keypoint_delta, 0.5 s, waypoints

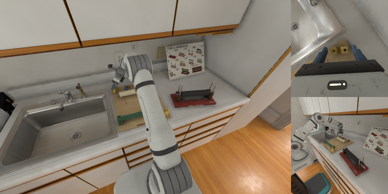R -255 580 743, -49 87 8, 17 0 99, 77. Base. Camera 649, 0 69 72, 100 0 0

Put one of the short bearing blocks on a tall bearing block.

R500532499507500540493500461
